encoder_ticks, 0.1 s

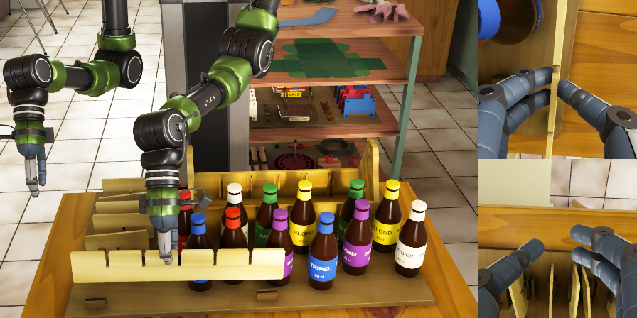R joints 24 -3 118 18 -78 148, 471 -371 915, 1 -7 -100, -99 -14 0, 25, tips 0 -21 146, 12 20 147, -12 20 147. L joints -30 40 51 -23 -58 -143, 685 -83 888, 0 1 -100, 100 1 0, 0, tips 0 6 145, 12 -10 146, -12 -10 146. Torso joints 664. Base. Camera 1543 1 1599, -86 5 -51, 6 100 0
2325,2015,3387,2249,1159,3732,25,0,-21,146,12,20,147,-12,20,147,1709,2504,2630,1789,1393,417,0,0,6,145,12,-10,146,-12,-10,146,664,0,0,2048

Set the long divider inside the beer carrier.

2325,2015,3387,2249,1159,3732,24,0,-21,146,12,20,147,-12,20,147,1708,2502,2688,1796,1337,402,0,0,-13,134,12,7,139,-12,6,139,664,0,0,2048
